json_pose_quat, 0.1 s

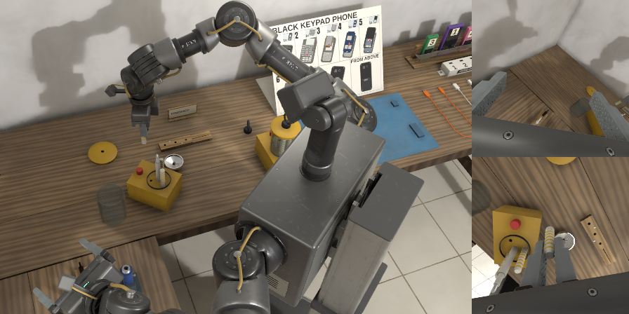R 577 -48 184, 0 0 -100, 55 -83 0, 12. L 335 471 413, 90 -16 -40, -8 -97 21, 110. Base. Camera -173 770 1405, 31 -56 -77, -84 -55 7
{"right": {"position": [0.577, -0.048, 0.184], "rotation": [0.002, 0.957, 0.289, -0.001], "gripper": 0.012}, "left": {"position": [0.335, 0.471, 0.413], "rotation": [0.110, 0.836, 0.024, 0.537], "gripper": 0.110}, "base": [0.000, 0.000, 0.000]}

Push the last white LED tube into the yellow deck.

{"right": {"position": [0.559, 0.006, 0.180], "rotation": [0.001, 0.949, 0.316, 0.000], "gripper": 0.007}}
